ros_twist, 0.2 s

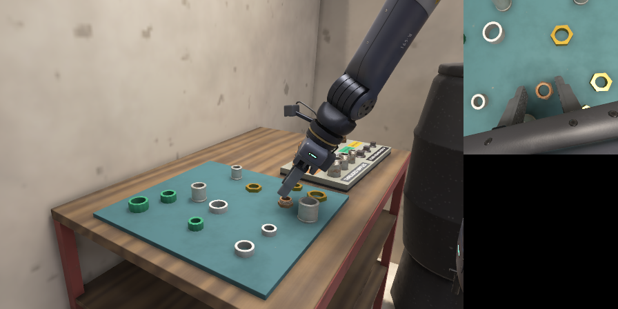R 489 32 876, 47 15 -87, 31 -95 0, 43. Base. Camera 204 628 1168, 55 -77 -32, -81 -59 0

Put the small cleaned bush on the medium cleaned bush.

twist: {linear: {x: -0.003, y: -0.001, z: -0.074}, angular: {x: 0.05, y: -0.02, z: 0.13}}
gripper: {position: 0.043}
cmd_vel: {linear: {x: 0.000, y: 0.000}, angular: {z: 0.00}}
